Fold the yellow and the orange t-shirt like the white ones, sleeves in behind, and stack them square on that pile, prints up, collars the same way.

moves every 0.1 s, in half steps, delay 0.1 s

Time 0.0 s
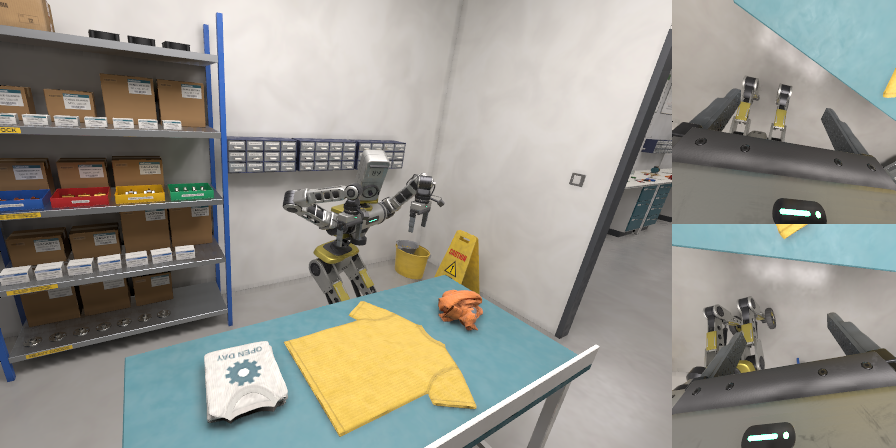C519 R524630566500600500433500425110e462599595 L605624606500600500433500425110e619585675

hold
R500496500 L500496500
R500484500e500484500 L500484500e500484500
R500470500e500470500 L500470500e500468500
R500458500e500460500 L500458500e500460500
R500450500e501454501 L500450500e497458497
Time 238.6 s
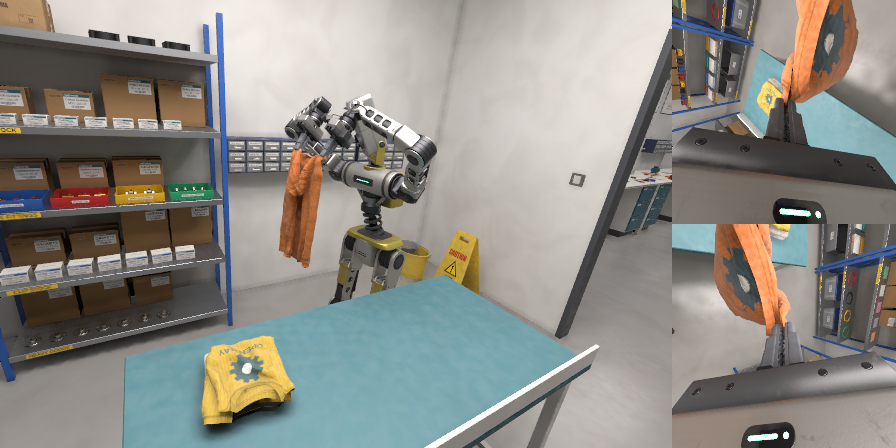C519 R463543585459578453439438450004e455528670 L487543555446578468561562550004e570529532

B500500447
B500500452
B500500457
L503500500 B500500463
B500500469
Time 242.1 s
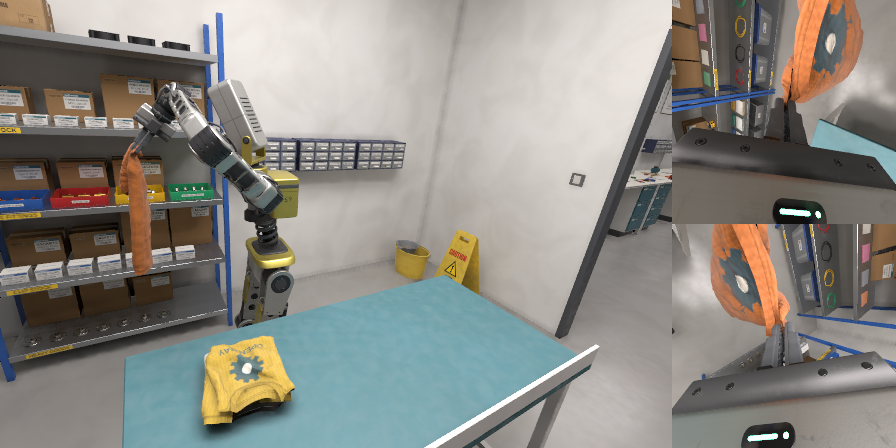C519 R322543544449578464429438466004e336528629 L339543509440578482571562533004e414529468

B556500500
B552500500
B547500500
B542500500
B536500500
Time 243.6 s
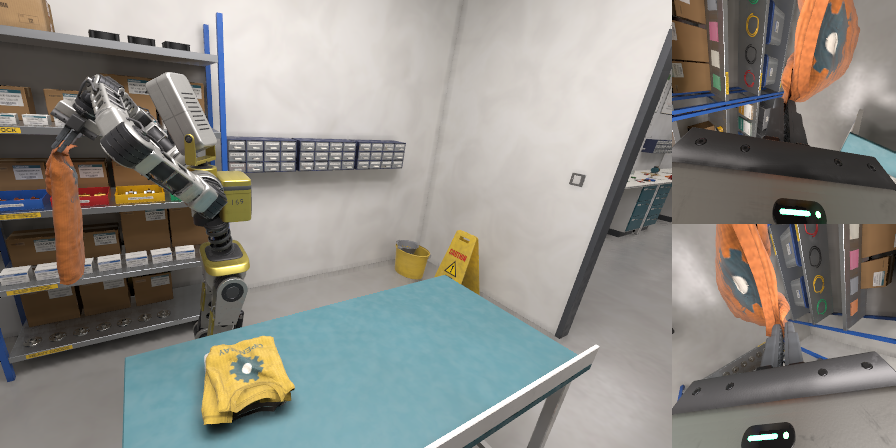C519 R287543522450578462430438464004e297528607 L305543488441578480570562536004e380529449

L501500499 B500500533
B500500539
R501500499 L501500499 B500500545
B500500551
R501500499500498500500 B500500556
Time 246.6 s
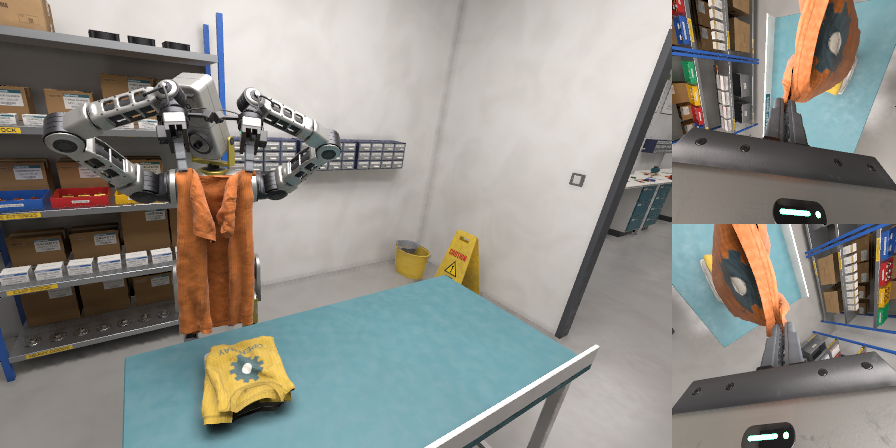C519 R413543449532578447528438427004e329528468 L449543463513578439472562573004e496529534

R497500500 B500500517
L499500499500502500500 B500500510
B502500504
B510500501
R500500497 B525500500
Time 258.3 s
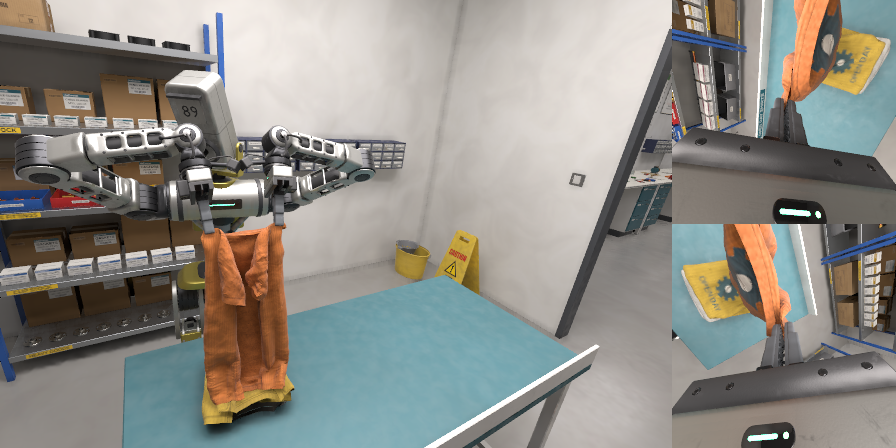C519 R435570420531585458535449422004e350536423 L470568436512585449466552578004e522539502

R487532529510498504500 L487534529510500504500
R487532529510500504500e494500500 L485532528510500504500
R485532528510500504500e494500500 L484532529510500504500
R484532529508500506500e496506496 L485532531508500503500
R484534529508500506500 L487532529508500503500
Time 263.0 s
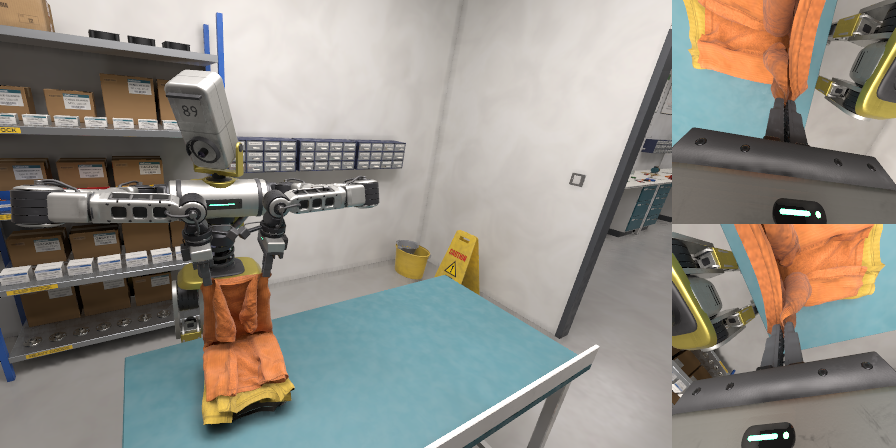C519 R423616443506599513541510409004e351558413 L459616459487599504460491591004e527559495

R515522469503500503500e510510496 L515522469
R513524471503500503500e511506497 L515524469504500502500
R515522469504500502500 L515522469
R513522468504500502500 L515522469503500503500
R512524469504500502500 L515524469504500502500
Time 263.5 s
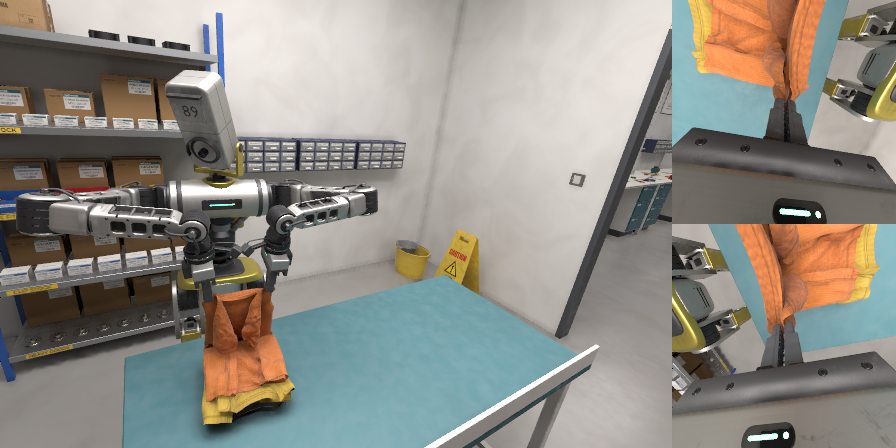C519 R427622434504598517540514410004e354562412 L463622450485599508460487591004e526564492

R512526469504500502500 L513528471504500502500
R513530468506500503500 L513530471506500503500
R513532468506500503500 L515530469506500503500e490510484
R512532469506500503500 L515530469506500503500
R512530469506500503500 L515530469504498502500
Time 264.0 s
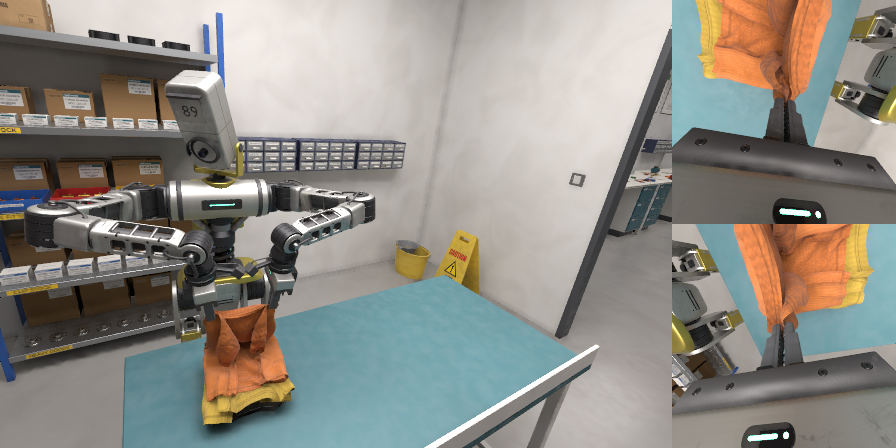C519 R431631425502597522540520411004e359569411 L467631441483598513461481590004e524569487

R513530468506498503500 L515532469504498502500
R515532469504498502500 L515532469506500503500
R513532471504500502500 L516532471506500503500
R512532469506500503500 L515532472504500502500
R513532468506500503500 L515532472504500502500
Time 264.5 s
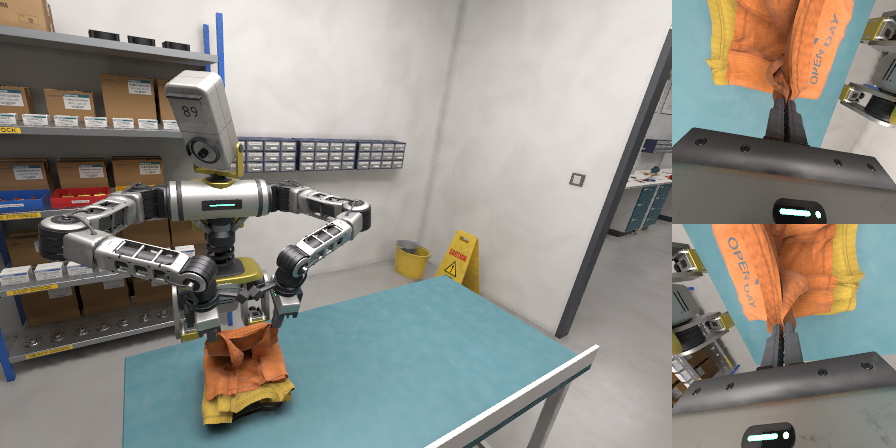C519 R434639417500596527540525412004e364574411 L471639434480596518460475588004e521574483

R511534471506500503500e530518502 L515534472506500503500
R509534472506500503500e528516503 L513534473506498503500
R509534472504498502500 L512534475504498502500
R510534473504498502500 L510536476504500502500
R510536473506500503500 L510536476506500503500
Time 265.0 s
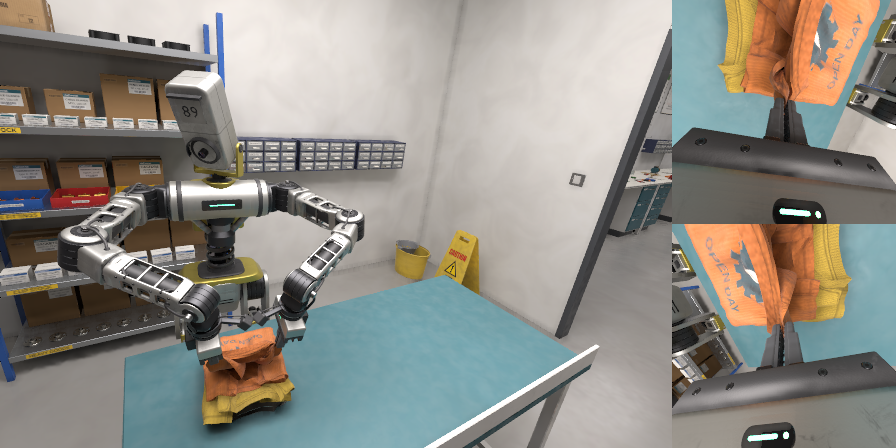C519 R437648409497595532540531414004e372580412 L474648426478595523460470587004e516580478

R509534475506500503500 L512534478506498503500
R506528480 L510528482
R503522486 L507522487
R503520489 L506520489
R503520489 L504518490
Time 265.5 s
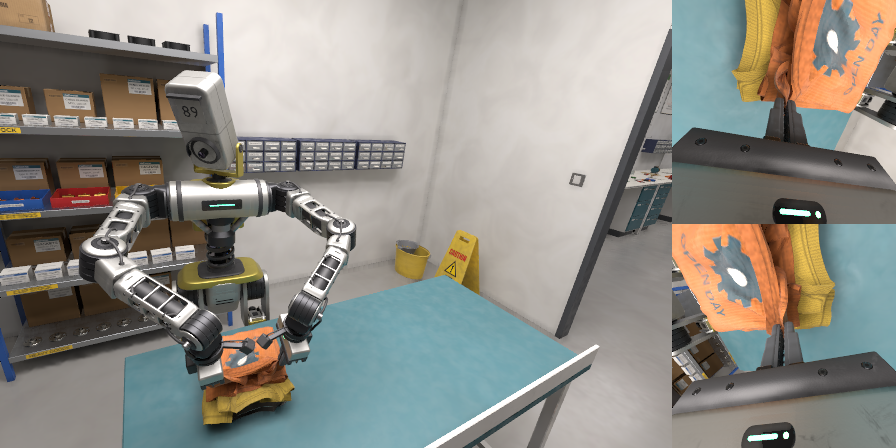C519 R440657403496593536540534415004e380587414 L477657421476593526461466585004e510587473

R502512493 L506512494
hold
L500500500
hold
hold
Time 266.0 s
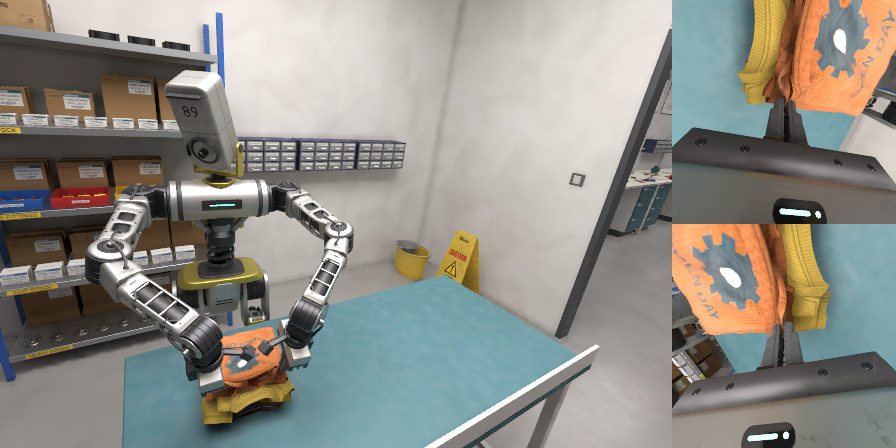C519 R440659402496593535540534415004e381588414 L478659419476594526460466585004e509588472

hold
hold
R500500500
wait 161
R499500501503500503500 L500500503503500500500
R497502506506500503500 L498502507507500502500
R497502508507500504500 L500502508508502503500
R497502508507500504500 L500502508507500504500
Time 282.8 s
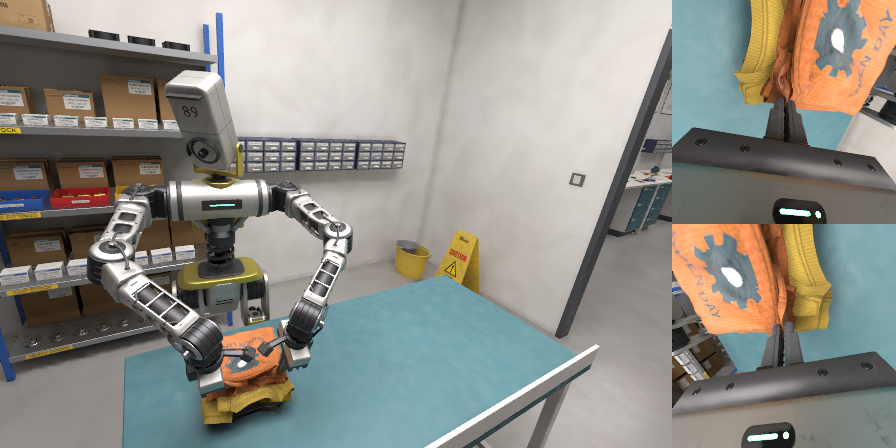C519 R440659403494592538539538416004e382589415 L477659421475592530461462584004e508589472

R498502507507500504500 L500502508506500503500e496498496
R498502507507498502500 L500502508507500502500
R498504504506498503500 L500504506507500502500
R497508503507500504500 L500508503506500503500
R497510503507500504500 L499508501506500503500
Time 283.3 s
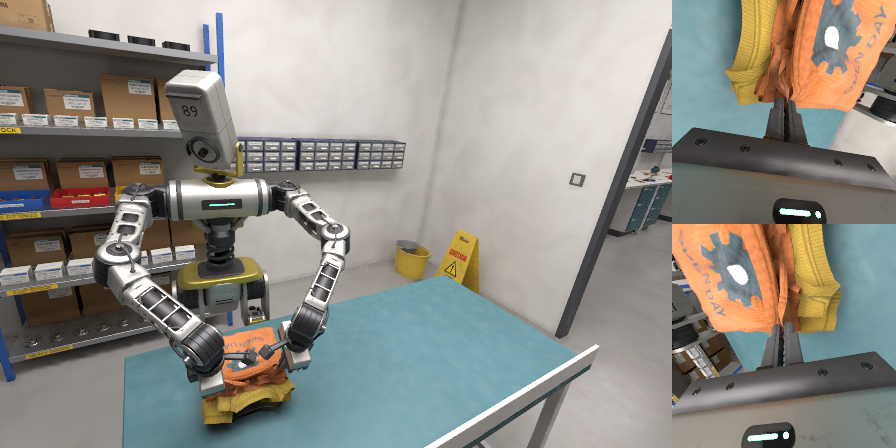C519 R439660404491589544538544419004e386591416 L477660422472590535462457582004e506589471

R497508503506500503500 L500508503506500503500
R499504501 L500506503504500502500
hold
hold
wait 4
R500500500500500500510 L501500499500500500507
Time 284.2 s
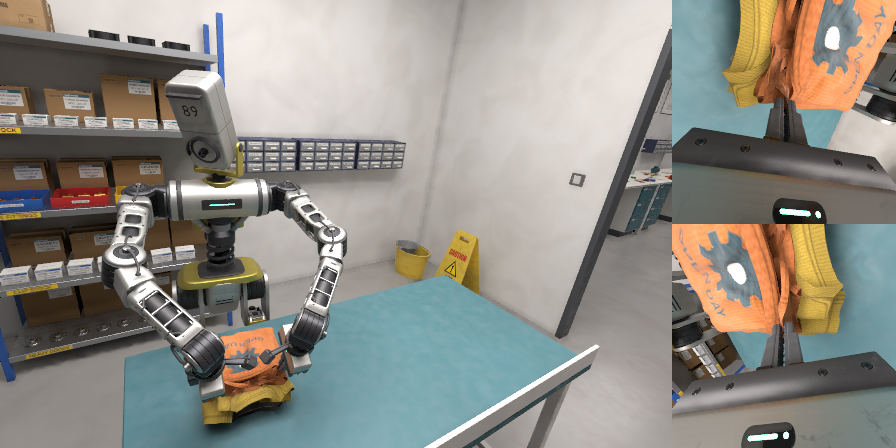C519 R439661404490588546537547420004e387592417 L477662423471588537463454580004e504591470

R499500499500500500507
hold
R501500499
hold
hold
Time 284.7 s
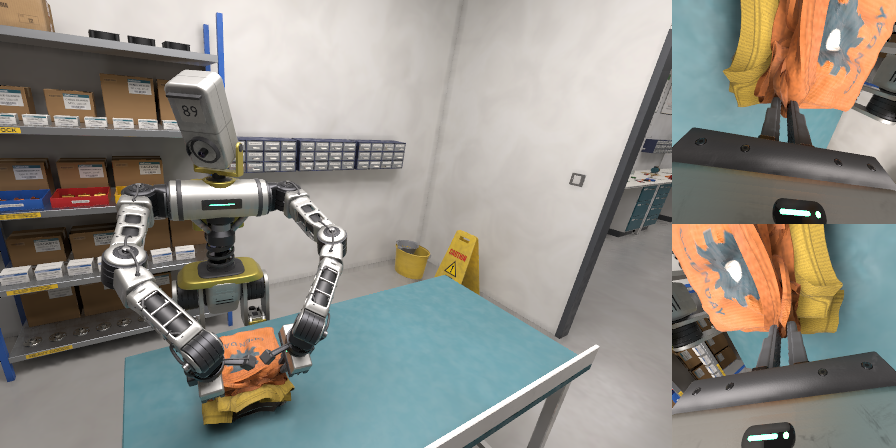C519 R439661404490588546537546420011e388592417 L477662422471588537463454580011e504591470

hold
L501498499
R502498496 L502498496499500499500
R503498492496500498500 L503498492494500497500
R506498489492500497500 L506498489492500497500
R506498486490500496500 L507498487492500497500
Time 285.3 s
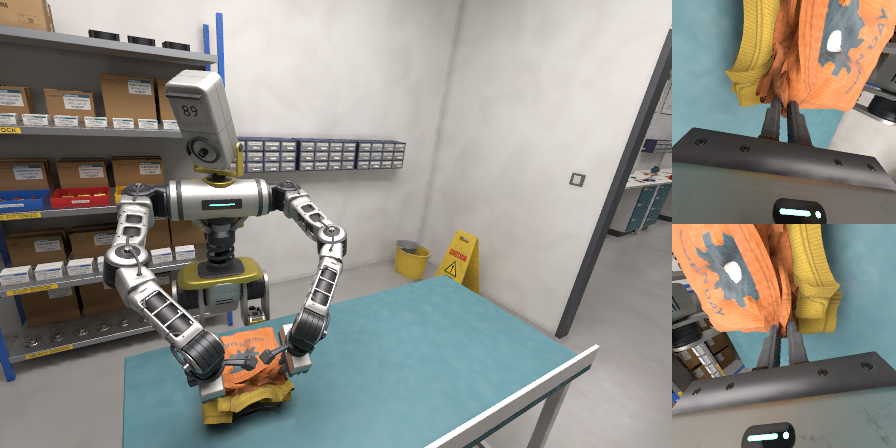C519 R439661403490589545538545419011e388592417 L478661422472589536462455581011e504590470

R506498486492500494500 L506498486493500496500
R506498486493500496500 L506498486493500496500
R505498487492500497500 L507498487492500497500
R505498487492500497500 L507500487492500497500
R506498486492500497500 L507500487490500496500
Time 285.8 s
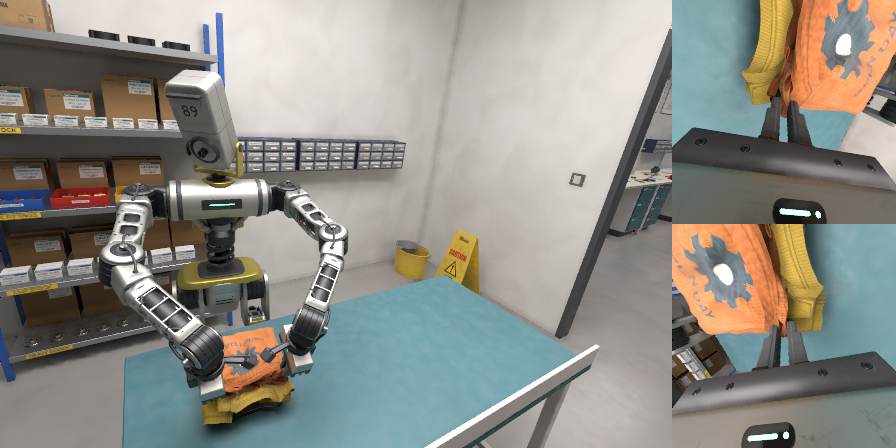C519 R441661400494592538539537416011e386590416 L479661418475592529461463584011e505589470

R506498486493500496500 L505498487492500494500
R506498489492500494500 L506498489493500496500
R505498487490500496500e494488494 L506498486492500497500
R506498486492500497500e503488497 L507498487492500497500
R507498487493500496500 L507498487492500497500
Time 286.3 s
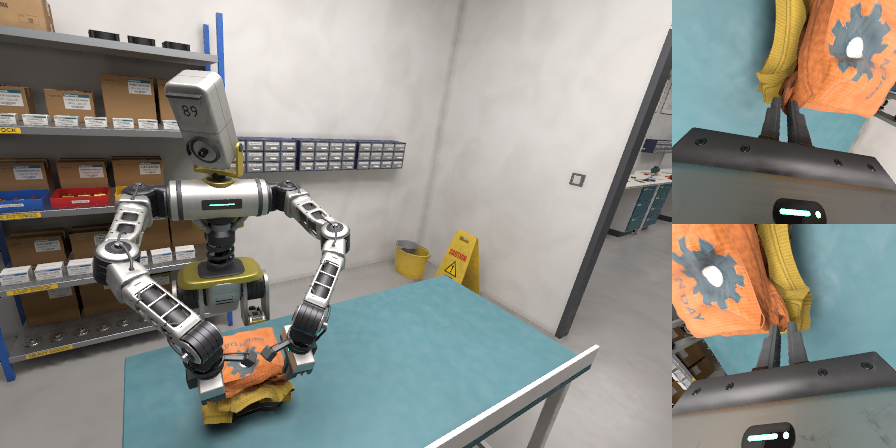C519 R442660396498595530540529413011e384588416 L481660414478595521460471587011e506588471

R506492483489500494505 L507492485489500494505
R506478478485500493500 L510478479483500491500
R508470473480500491506 L515470478480500491507
R508468473479500490500 L516468476480500491500e519468515
R502460482482500493508 L512460486483500491508
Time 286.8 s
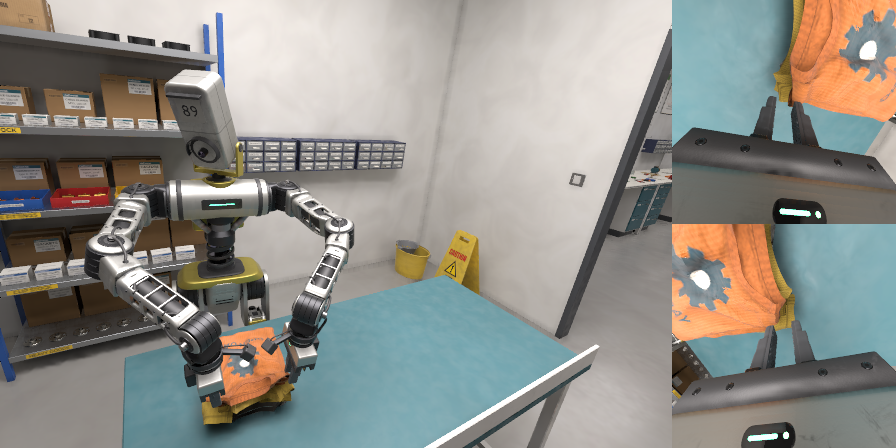C519 R444656391503598518542515410022e381584414 L484656409484598509458486590022e510584473

R493448498486502494500 L506448503487502493500
R486440511490502496510 L503440514490502496510
R483438514493502496500e458454493 L502436517492502497500
R480442519494502497511 L498442527494502497510
R471450533 L493450542
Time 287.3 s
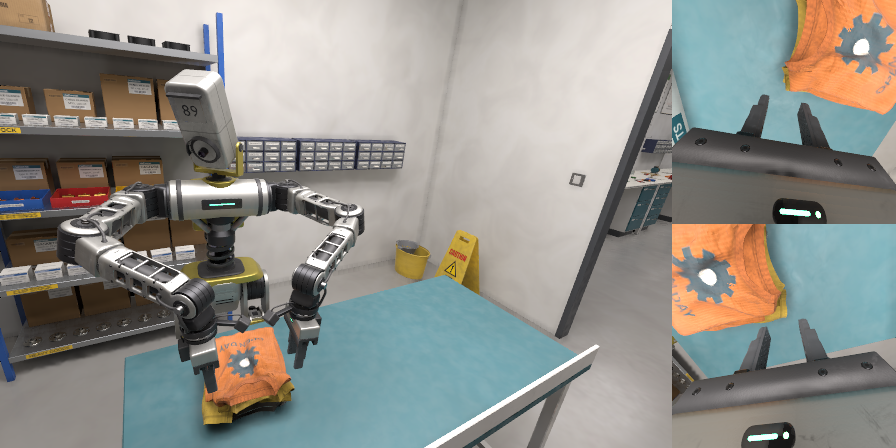C519 R442640391510599505541500409050e368571411 L486640411491599496459500591050e518573480

R467456543500500500509 L490456554500500500510e529466539
R465456545 L489458555
R465456545501500501510 L489458555501500501510
R465458545 L489456555
R465458545501500501510 L489456555500500500510
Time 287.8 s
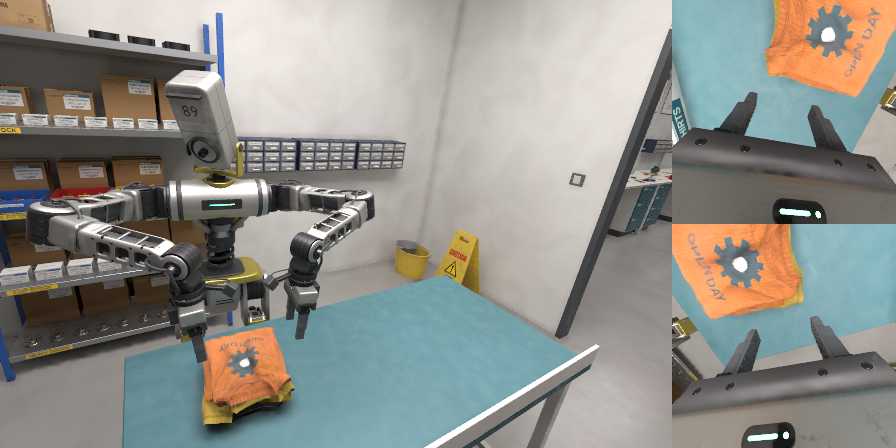C519 R433629401510599504541499409070e357565412 L483629424491599495459501591070e524566488

R465456545e462474509 L489456555
R464456543500500500510e462470512 L489458555501500501510
R465458545 L489458555
R465458545 L489458555
R465458545 L489458555
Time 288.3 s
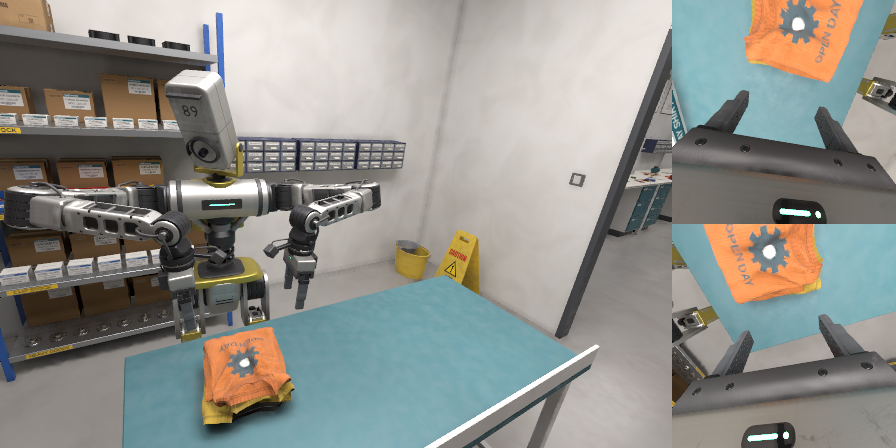C519 R423616415510599503541499409090e344557415 L480616440490599495459501591090e530560501

R474466533 L491466542
R487484515 L495484518
L500498503
hold
hold
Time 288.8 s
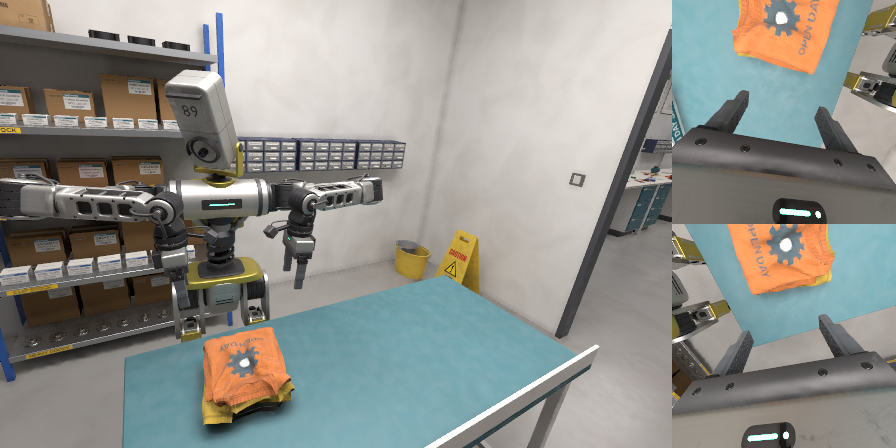C519 R418610420510599504541499409090e341556416 L479610447490599495459501591090e531559505

R513526505506500492497 L487526490497500508496e501508499
R525554506509500483494 L475554480494500517493
R528566506509500480500 L472564477491500520500
R528562509509500480496e492540494 L472562477490500521497
R529560511509500480500e493536496 L472562477490500521500
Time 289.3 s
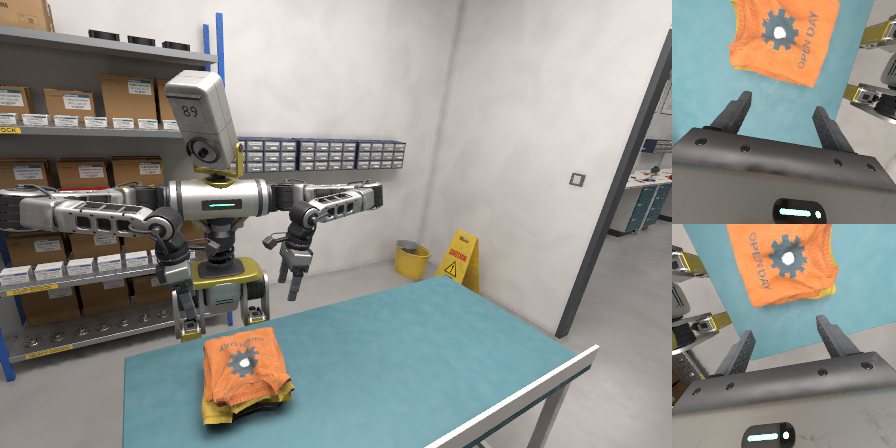C519 R423621421521597510541500409080e339564415 L474621443479597490459500591080e532566504

R528562509509500478497e493538498 L472562477491500520496
R528564506509500478500 L472562477491500520500
R528562509509500480497 L472560477491500520497
R528560509509500480500 L474562478490500521500
R528562509509500480496 L474562478490500521497e495538491
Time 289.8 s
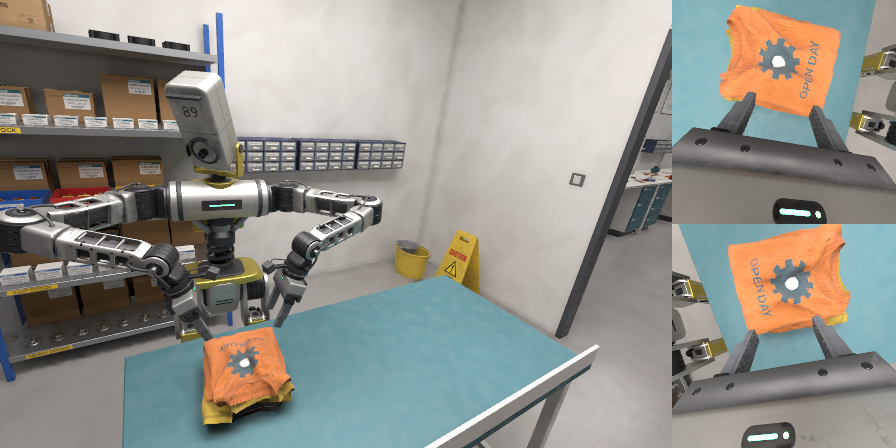C519 R430637424538591517541500409074e339574414 L467637438462591484459500591073e532576502

R528562509509500480500 L472562477491498520500e492538489
R527560508507500482500 L474560478493498518500
R515550505505500487500 L485550487494500511500
R504540502 L496538496
R500534500 L500532500
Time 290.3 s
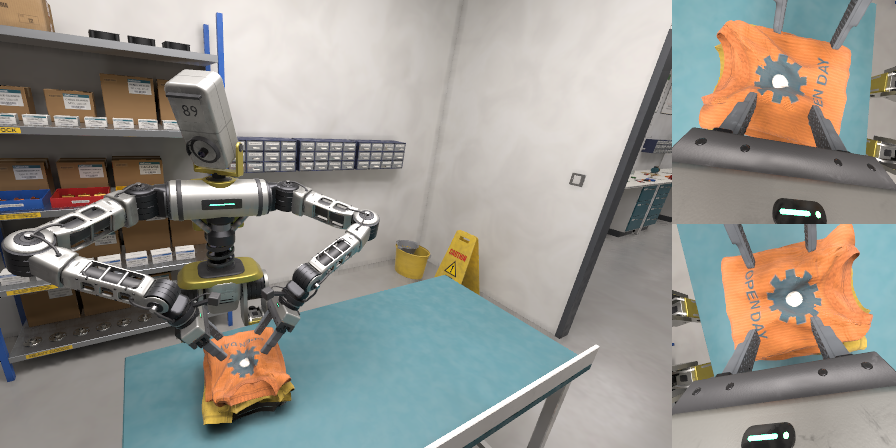C519 R437653426552582524541501409070e340586415 L460653432448582477459500591070e530587500

R500534500 L500534500
R500534500 L501536501
R500534500 L501534501
R500532500 L500534500
R499532501 L500532500
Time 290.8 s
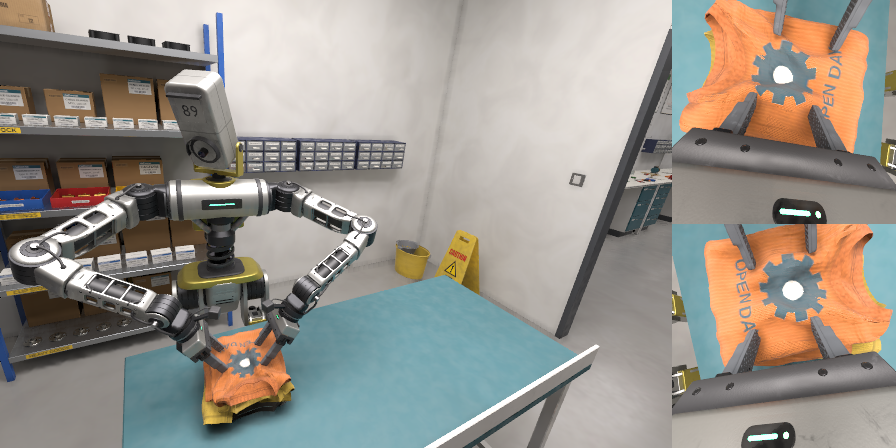C519 R437663426552582524541500409070e342592415 L460663432448582476459500591070e529593499

R499520499 L500520500
hold
hold
hold
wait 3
R499484499 L501484501
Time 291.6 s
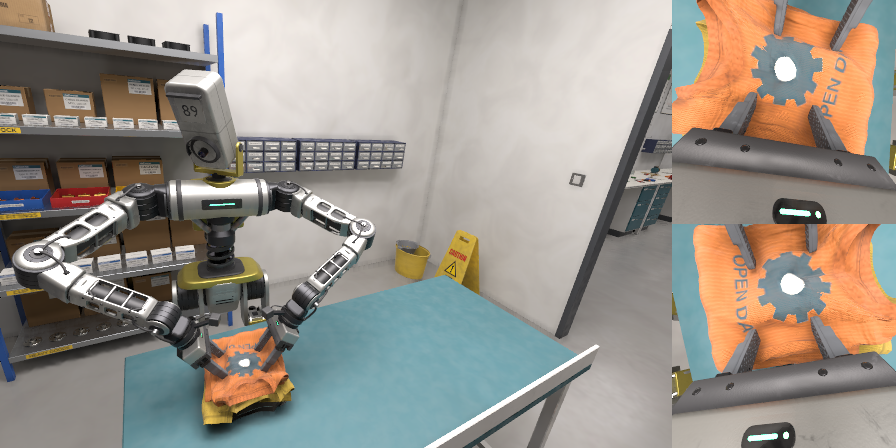C519 R437667426552582524541500409070e342594416 L460666432448582476459500591070e528594499

R499464499e493476496 L504466502
R497456500 L504458502e510476507
R496458498 L504456502e508474506
R497458497 L501456501e507474504
R496456498499500501506 L503456503500500500505
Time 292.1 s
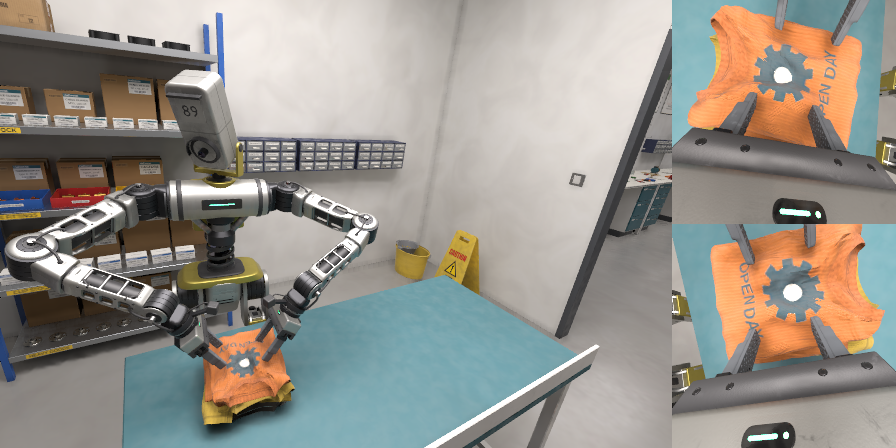C519 R436657425552582524541500409070e340588415 L461657433448582476459500591070e530589500

R487448495497500508500 L513450510504500493500
R479440492494500514510 L521440516506500486507
R476438492493500518500 L524436519509500483500
R475438494493500518506 L524438519509500483505
R475438494493498518500 L524438519507500482500
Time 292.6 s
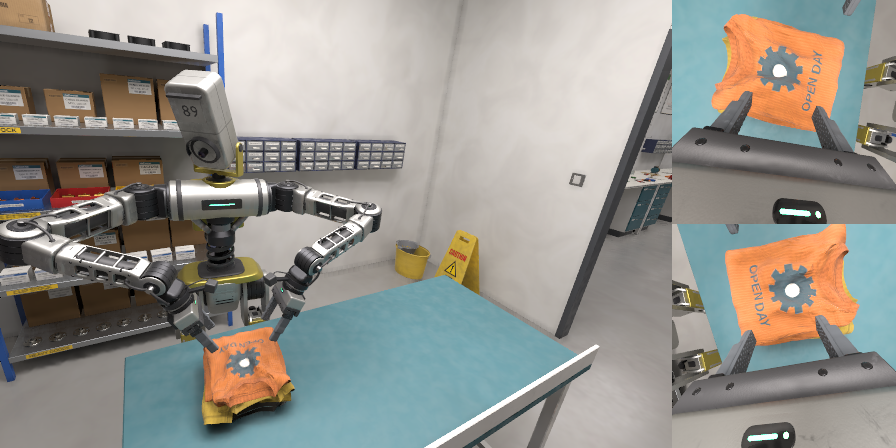C519 R432642424543588519541500409088e337579415 L465642436457588481459500591087e532580503

R475438491493500518505e497452500 L524438519507500482506e501452507
R475438491493500518500e504450502 L524438519509500483500
R475438491493500518506e503454503 L525438520510500482506
R476438492493500518500 L525438520510500482500
R475438494493500518506 L522438520509502483506
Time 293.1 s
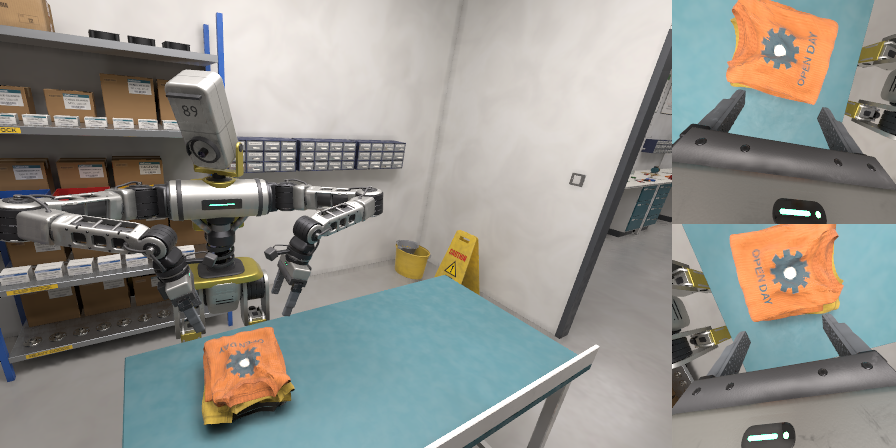C519 R424624422527595512541500409099e337567415 L472624442473595488459500591099e533568504

R475436491493500518500 L524438519507500482500
R475438491493498518506 L524436519507500482505
R475438491491498517500 L524438519509500483500
R476442492493500515500e507460510 L522442517509500483500
R485464495496500510500 L513464510
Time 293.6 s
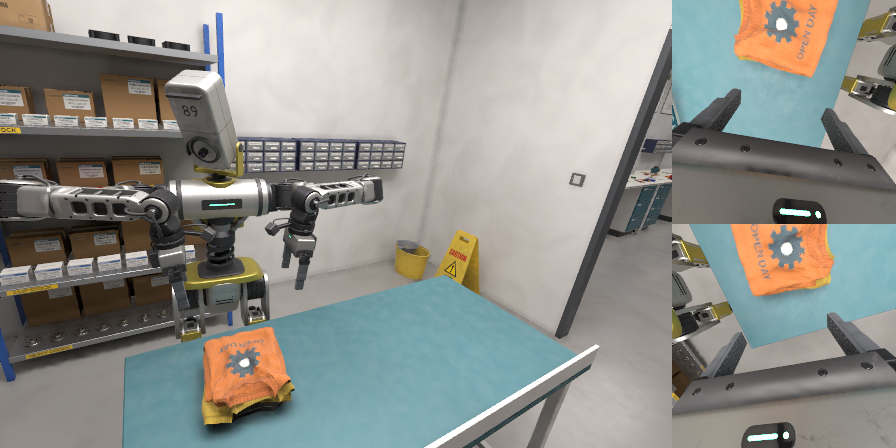C519 R417605419510599504541500409110e339554417 L479605448490599496459500591110e531557505

R494488500498500504500 L504488504502500496500
hold
hold
hold
hold
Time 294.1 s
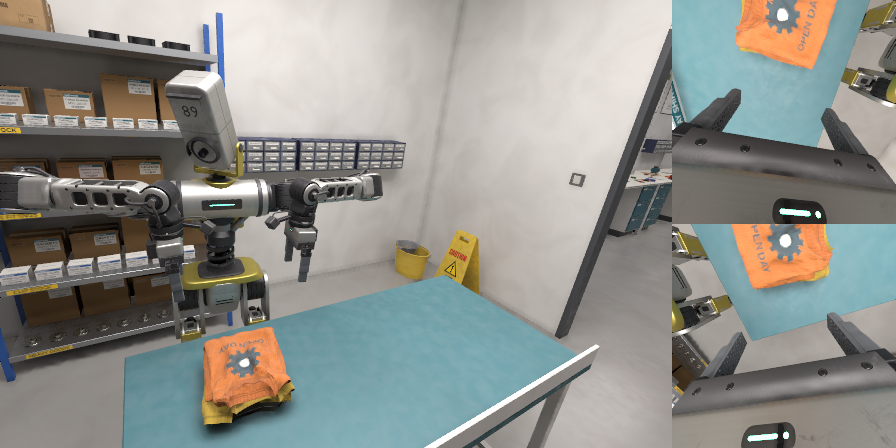C519 R416604419508600504541500409110e339553418 L480604448492600496459500591110e530556505

hold
hold
hold
hold
hold
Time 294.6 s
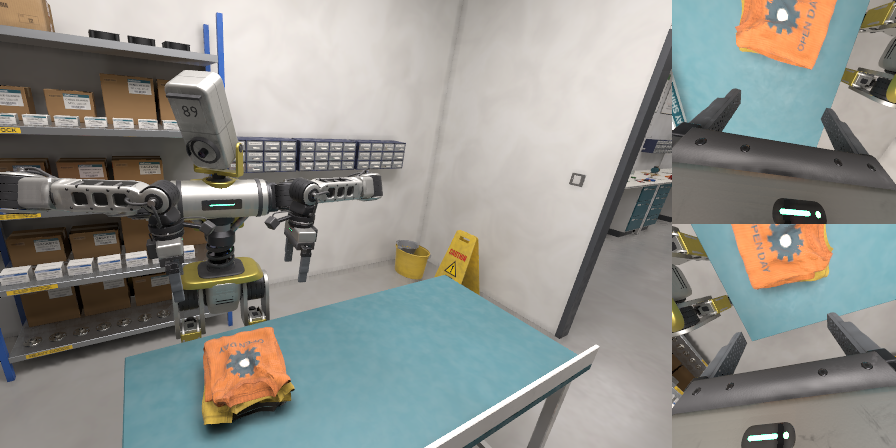C519 R416604419508600504541500409110e339553418 L480604448492600496459500591110e530556505

hold
hold
hold
hold
hold
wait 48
done
